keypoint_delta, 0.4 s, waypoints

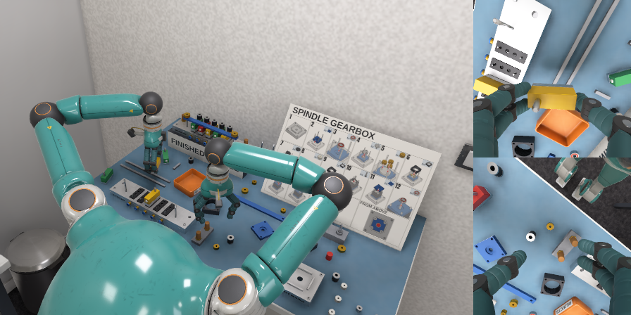R -3 878 841, 1 100 0, -99 1 -15, 64, tips 0 -41 145, 12 40 147, -12 40 146. L -218 903 1097, 0 100 0, 14 0 99, 51, tips 0 34 145, 12 -34 147, -12 -34 147. Base. Camera 1014, 4 62 79, 100 -7 0

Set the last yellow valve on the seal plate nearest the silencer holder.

R500500500505500501496500500t500500500 L526502485530500468469500529t500490498i500509499m500508499 B500500500
